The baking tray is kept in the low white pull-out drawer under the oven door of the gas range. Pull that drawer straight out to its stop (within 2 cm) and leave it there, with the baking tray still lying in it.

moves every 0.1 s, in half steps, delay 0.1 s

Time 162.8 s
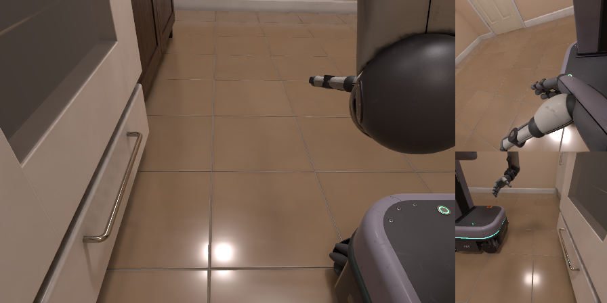C538 R537540333471537588592536516081t513490603i518589604m503590605r489590602e527457330

hold
R500504500
R500514500e500514500
R500530500e500530500
R501546498e500548500
R501560498e500560497
R501564498e500564497
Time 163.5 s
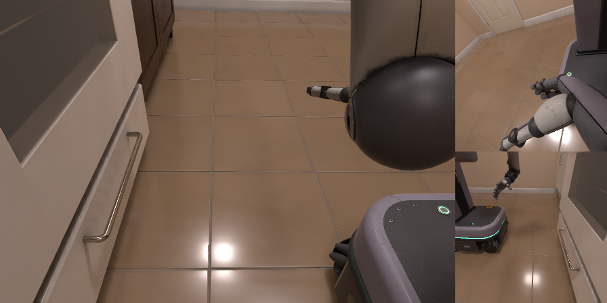C538 R537546333471537588592536516081t513490603i518589604m503590605r489590602e527465330

R500564500e500562497
R500556500e500558500
R500554500e500556500
R500554500e499556502
R500548500e500550500
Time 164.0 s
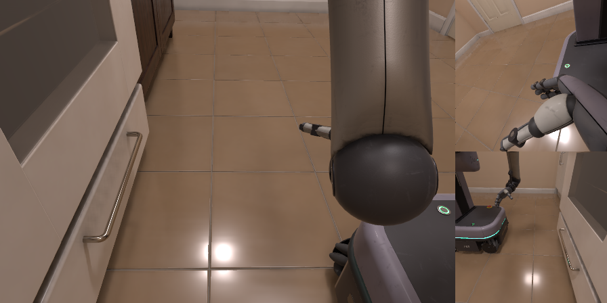C538 R537559333471537588592536516081t513490603i518589604m503590605r489590602e527477330

R500548500e500550500
R501548498e500550500
R501546498e500548500
R501536498e500538503
R500520500e502522504
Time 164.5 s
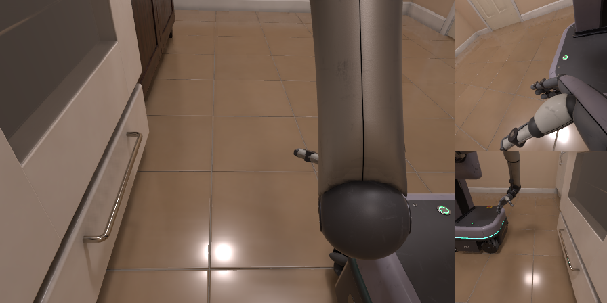C538 R537570333471537588592536516081t513490603i518589604m503590605r489590602e527488330

hold
hold
hold
hold
R489498514505490494500t500504501i500496501m500496500r500496500
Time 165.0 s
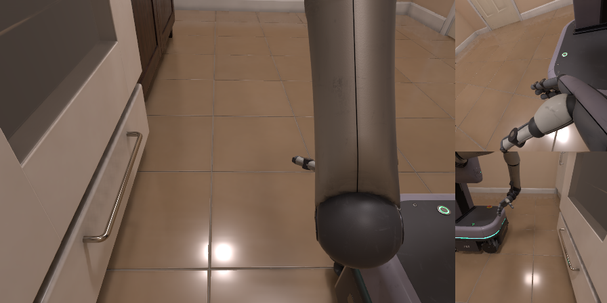C538 R537572333471537588592536516081t513490603i518589604m503590605r489590602e527489330

R471494528511480486500t500512501i500488501m500488500r500488500
R452492546518466478500t500511501i500487501m500488500r500488500
R440490554521458471500t500512500i500489500m500488500r500489500
R432490558524452468500t500511500i500490500m500488500r500488500
R427490557525450466500t500512500i500489500m500488500r500488500
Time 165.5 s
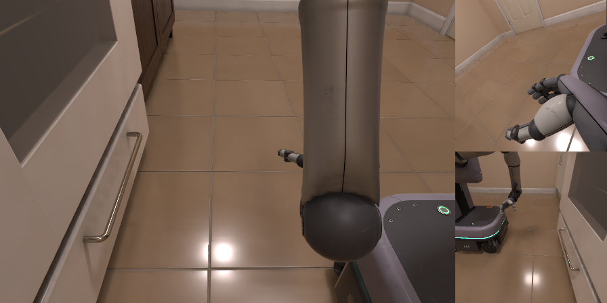C538 R527570342456533584590518540056t513505605i518573606m503574605r490574602e527490330

R424492554525450469500t500513500i500489500m500488500r500488500
R421492552525450469500t500504500i500499500m500499500r500495500
R421494549525450469500t501514498i500494499m500496499r500495500
R420496543525450466500t500503500i500496500m500496500
R421500539525450466500i500497500m500498500
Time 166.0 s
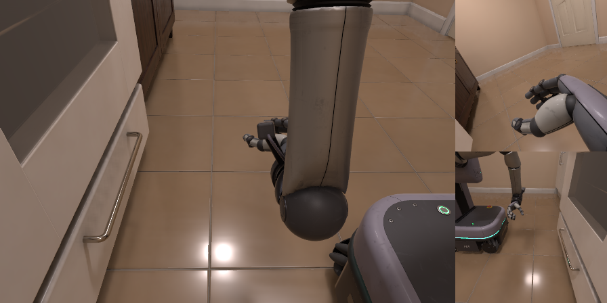C538 R510569353436532569570488570029t513521604i518562605m503563605r490562602e527491328

R421502536525450466500t501511497i500491498m500495499
R421504533524450468500t500499500i500499500m500499500
R421506530524450468500i500501500
R423510527524450468500
R424512523525450466500
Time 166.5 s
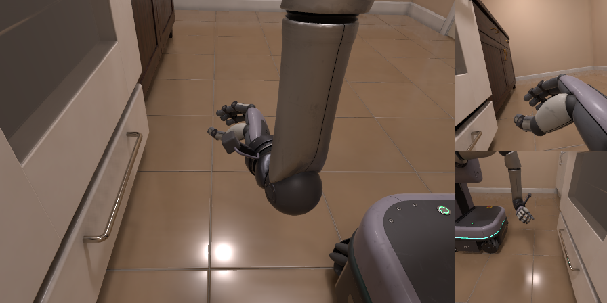C538 R493570360423539550535460585028t513520604i518560605m503561605r490561602e527493327

R427514520525450466500
R428516518525450466500t500499500
R431520518524450468500
R433522515524450468500
R437526513524450465500
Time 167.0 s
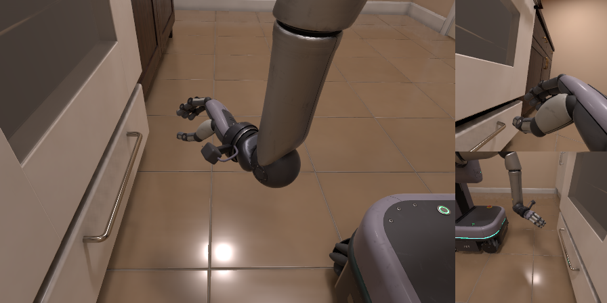C538 R477575364419552529491442581030t513518604i518561605m503561605r490561602e527496327

R440528513524450465500
R443530513525450466500
R447532511524450468500
R450534511524450468500
R454536512525450466500
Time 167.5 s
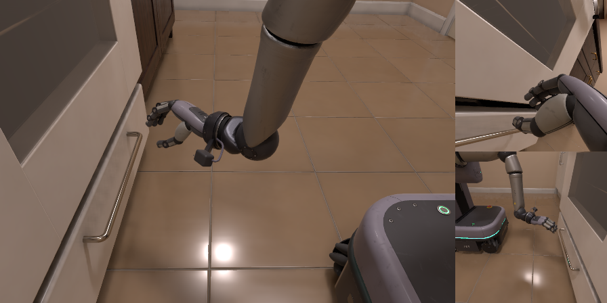C538 R465582366427568511450436558030t513518604i518561605m503561605r490561602e526500329

R459536513525450466500
R461538512525450466500
R466538513524450468500
R470538514524452468500
R477536515521456471500
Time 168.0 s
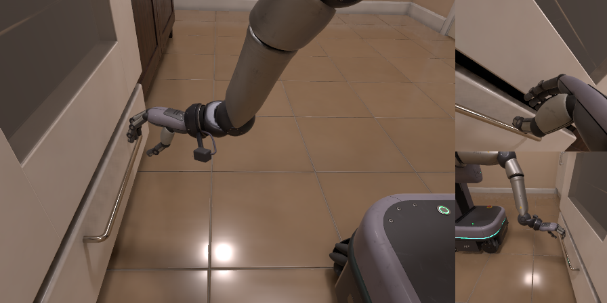C538 R457591368444583500419445523030t513518604i518561605m503561605r490561602e526506335

R481530513519462474500
R487524513515470479500
R491516511513478485500
R496510505508486491500
hold
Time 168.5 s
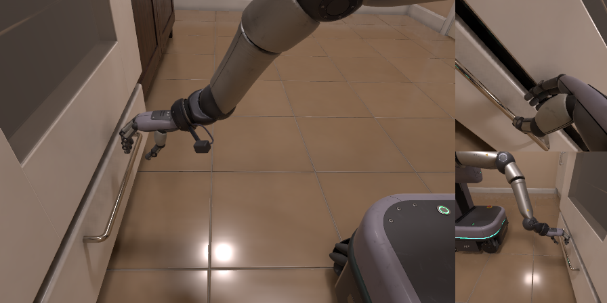C538 R455597371458591499409458499030t513518604i518561605m503561605r490561602e526510340

R500498500
hold
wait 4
R500494497
hold
hold
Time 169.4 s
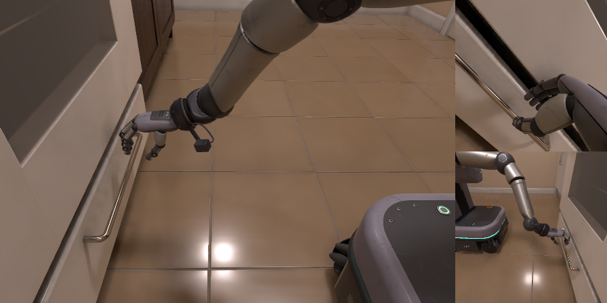C538 R455597371458591499409458498030t513518604i518561605m503561605r490561602e526510340

R500498500
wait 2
R491510498
R481524498
R476540498
R476546498
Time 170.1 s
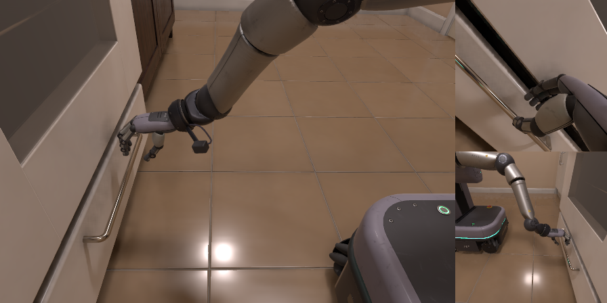C538 R453599371458591499409458498030t513518604i518561605m503561605r490561602e527514342

R481546498
R487542497
R493534499
R496526499
hold
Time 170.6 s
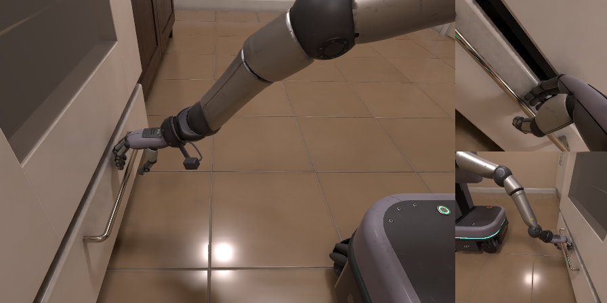C538 R449609370458591499409458498030t513518604i518561605m503561605r490561602e530525346

hold
hold
hold
Rt500505500i500496500m500495500r500495500
R500498500
Ri500495500m500495500r500494500
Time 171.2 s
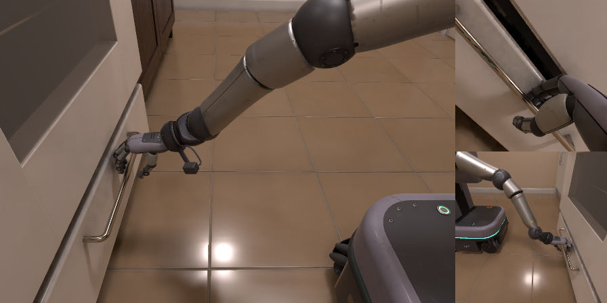C538 R449610370458591499409458498024t513521604i518558605m503557605r490558602e531526347

Rt500504500i500495500m500495500r500494500
R500498500t500504500i500495500m500495500r500494500
Ri500495500m500495500r500500499
R500500500t500503500i500495500m500495500r500501499
Rt500504500i500501500m500500499
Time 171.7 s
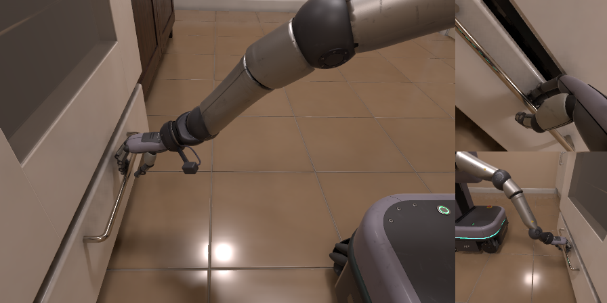C538 R449610370458591499409458498013t513526604i518553606m503552606r489555602e531526347

R507498501t500504500m500501499
R513498500t500504500i500501499
R523496501t500504500
R537496502501500498500t500504500m500499500r500499500
R557496503t500504500i500499500m500499500e489470470
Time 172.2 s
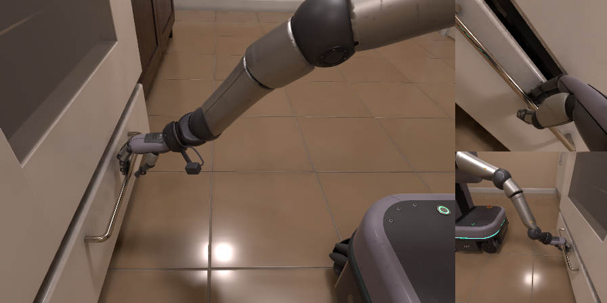C538 R452610371458591499409458498011t513532604i518556606m503555606r489558603e530525346

R576496503500500497500t500504500
R598496503500500497500t499504500m500498499
R614496503501502496500t500503499i500495499m500496499
R626498505501502496500t501511495i499489497m500493497r501496499
R628498505501500496500t503520489i499483495m501489496r501494498
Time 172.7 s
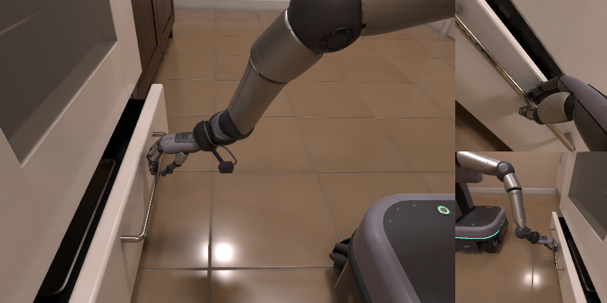C538 R471610371460592499408460498004t513539603i518556606m503555606r489558603e527517339

R628498505499500494500t504524485i499481493m501489495r501493498e497486485
R627496506t503521487e500496484
R626494505501500496500i499483493
R626492505501500496500
R626492505501500496500
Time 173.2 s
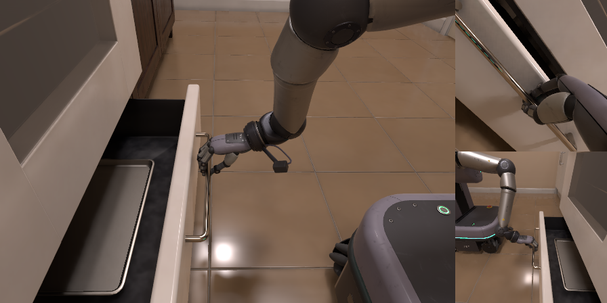C538 R498611372464593499407464498000t513542601i517552604m504551604r490555602e527516337

R626492505501500496500i500484494m500493497r500496499
R627494506500500497500
R626494505500500497500
R617494506500500497500
R606492504501500496500e513538513
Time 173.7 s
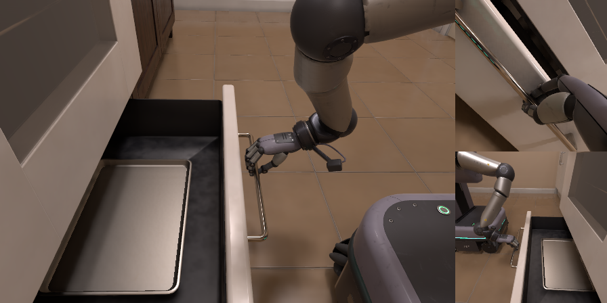C538 R523611372467594499406467498000t513542601i517552604m504550604r490555602e529522339

R590492504e512536510
R576494503500500497500
R557494503
R543494502
R526494500
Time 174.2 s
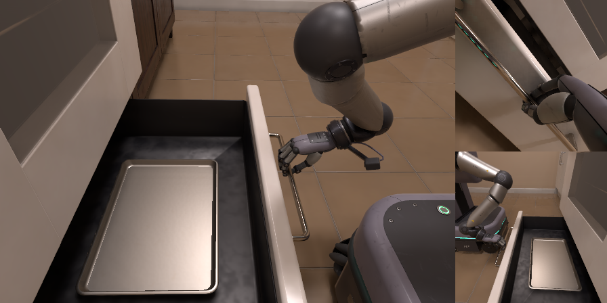C538 R538611372469595499405469497000t513542601i517552604m504550604r490555602e531529342

R514494501500502500500
hold
hold
hold
R507494501
R510494500
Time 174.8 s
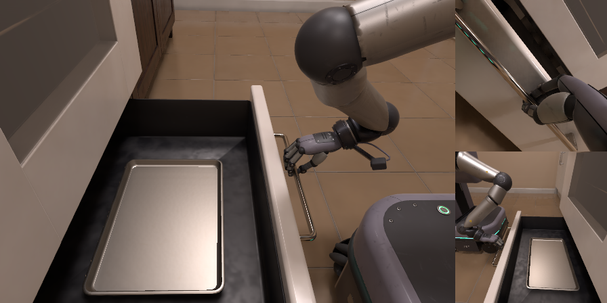C538 R540611372469595499405469498000t513542601i517552604m504550604r490555602e532529342

R516494500
R517494501
R517494501
R517494501
R517494501
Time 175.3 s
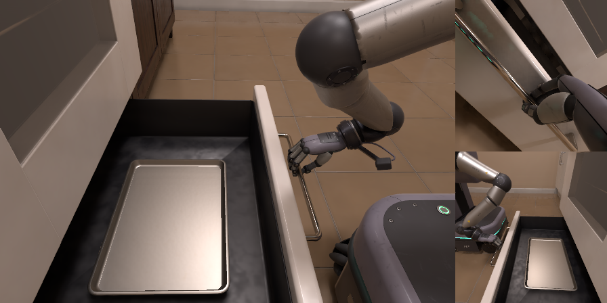C538 R543611373469595499405469498000t513542601i517552604m504550604r490555602e532531343

R517494501
R517494501
R517494501
R520494501501500498500t503519489m500494498r500495498
R500496500500500500500t503519488m500492496r500495499
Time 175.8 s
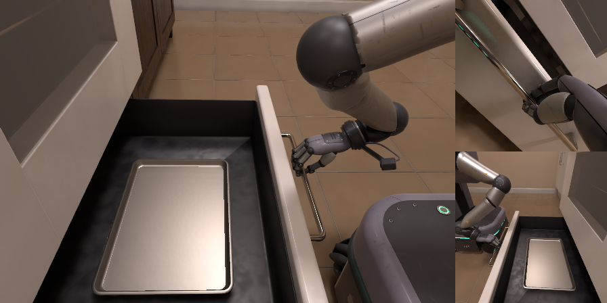C538 R545611372468595499405468498000t513544601i516554605m504552605r489556602e533532344

R497494500
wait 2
Rt504520488m500494498
hold
R502492501t502512493i500491497m500496499r500498499
R504492501t500502499i500498500m500499500r500499500
Rt500499500i500501500m500501500r500501500
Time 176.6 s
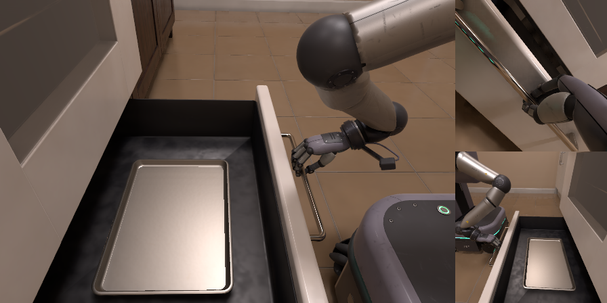C538 R544611372469595498405469498000t513542601i516553605m503550605r489555602e533532344

R507492501t500498500i500502500m500502499r500503500
R509494502501502498500t500497500i500502500m500503499r500504500
R509494502t500490501i500505500m500506499r500505499
R507490501t500477502i500515499m501513499r500513499
R507480501502500501500t500470503i501524499m501519499r500521498
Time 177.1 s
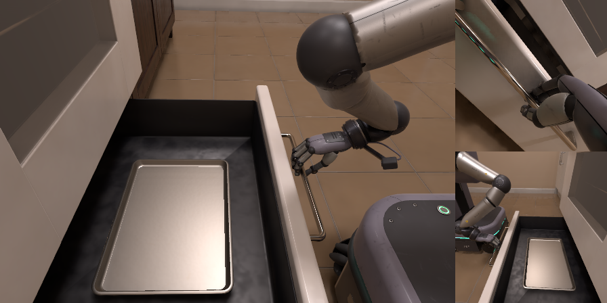C538 R546610373470595499405470498017t513532603i516562605m503560605r489563602e533532344

R507466501t500475502i501522499m501518499r501520498
R508450499t500484501i501507500m500513500r501507500
R508432499i500495500m500502500r500496501
R510416500i500491501m500497501r500493501e480454499
R507408501e476426532
